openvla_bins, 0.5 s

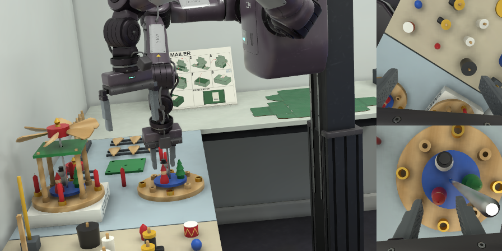R -75 114 1711, 2 88 48, 96 -15 22, 44. L -132 -12 1342, 9 96 26, -86 21 -47, 110. Base. Camera 649, -9 -96 -26

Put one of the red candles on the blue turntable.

133 69 155 109 185 141 83 128 128 128 128 128 128 255 128 128 128
